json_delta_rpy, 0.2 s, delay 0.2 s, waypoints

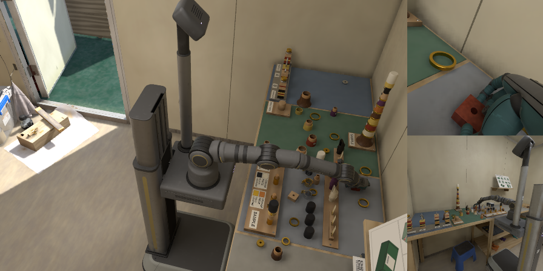R 714 141 6, -6 32 -94, 98 20 0, 21, tips 14 15 90, 14 61 91, 6 36 61. Base. Camera 315 -1012 1318, -17 69 -70, 97 25 1

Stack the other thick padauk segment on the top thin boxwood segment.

{"arm": {"position": {"x": 0.5, "y": -0.5, "z": 11.7}, "grip": 0.07, "thumb": {"thumb_x": 0.0, "thumb_y": 8.6, "thumb_z": -2.2}, "index": {"index_x": 1.0, "index_y": -8.1, "index_z": -2.1}, "middle": {"middle_x": 0.0, "middle_y": 0.0, "middle_z": -4.2}}, "base": {"forward": 0.3, "left": -0.1, "turn_left": 0.0}}
